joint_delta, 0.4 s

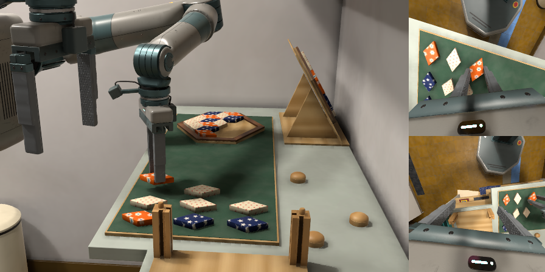R joints 120 46 -92 118 -62 98 -107, 475 -218 263, 0 0 -100, 0 100 0, 128. L joints 103 34 -105 129 -86 78 -47, 455 124 54, 0 0 -100, -65 76 0, 40. Torso joints 590. Base. Camera 940 -812 500, -35 88 -32, 93 37 0

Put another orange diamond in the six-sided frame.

R501500501499501501500500 L533635484521517522337490 T499
